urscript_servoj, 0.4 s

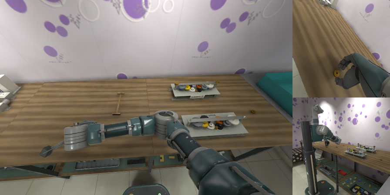R joints 57 -8 -88 98 22 -88 70, 377 278 38, 0 1 -100, 88 48 0, 32, tips 15 23 125, 24 70 126, 6 70 125, -10 40 66, -21 39 60. Torso joints 670. Base. Camera 132 -6 589, 67 -5 -74, -7 -100 0
servoj([0.9871, -0.1324, -1.5318, 1.7079, 0.3911, -1.5324, 1.2287])
rq_move(171)
set_thumb([0.015, 0.023, 0.125])
set_index([0.024, 0.070, 0.126])
set_middle([0.006, 0.070, 0.125])
set_ring([-0.010, 0.040, 0.066])
set_little([-0.021, 0.039, 0.060])
set_torso([0.670])
set_base([0.000, 0.000, 0.0000])

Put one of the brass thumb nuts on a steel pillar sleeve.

servoj([0.9599, -0.1262, -1.5561, 1.6794, 0.3618, -1.4930, 1.2317])
rq_move(174)
set_thumb([0.015, 0.025, 0.125])
set_index([0.024, 0.067, 0.126])
set_middle([0.006, 0.069, 0.125])
set_base([0.000, 0.000, 0.0002])
